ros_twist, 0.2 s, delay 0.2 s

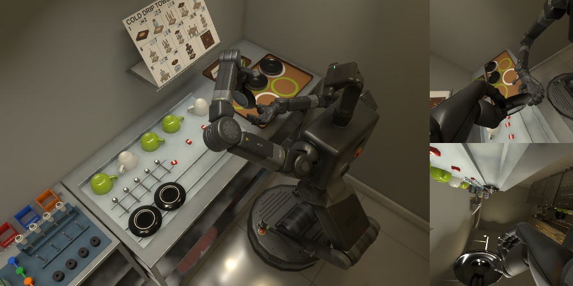R 377 82 220, 28 59 75, -42 78 -46, 31, tips 15 24 125, 21 70 126, 4 70 125, -12 71 122, -27 72 109. L 414 123 359, -3 12 -99, -23 97 12, 0, tips 15 -40 123, 23 -55 124, 8 -56 124, -11 -43 56, -22 -41 51. Base. Camera -204 837 1284, 43 -39 -81, -67 -74 0

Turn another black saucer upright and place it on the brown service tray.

right_twist: {linear: {x: 0.019, y: 0.039, z: 0.049}, angular: {x: -0.03, y: -0.03, z: -0.02}}
right_gripper: {position: 0.024}
right_thumb: {thumb_x: -0.001, thumb_y: 0.026, thumb_z: 0.000}
right_index: {index_x: -0.001, index_y: -0.020, index_z: 0.001}
right_middle: {middle_x: 0.000, middle_y: -0.020, middle_z: 0.000}
right_ring: {ring_x: 0.000, ring_y: -0.020, ring_z: 0.000}
right_little: {little_x: 0.000, little_y: -0.015, little_z: 0.000}
left_twist: {linear: {x: 0.000, y: 0.000, z: 0.000}, angular: {x: 0.00, y: 0.00, z: 0.00}}
left_gripper: {position: 0.000}
left_thumb: {thumb_x: 0.002, thumb_y: -0.005, thumb_z: -0.003}
left_index: {index_x: -0.003, index_y: 0.005, index_z: -0.003}
left_middle: {middle_x: -0.001, middle_y: 0.005, middle_z: -0.003}
left_ring: {ring_x: 0.000, ring_y: 0.000, ring_z: 0.000}
left_little: {little_x: 0.000, little_y: 0.000, little_z: 0.000}
cmd_vel: {linear: {x: 0.000, y: 0.000}, angular: {z: 0.00}}
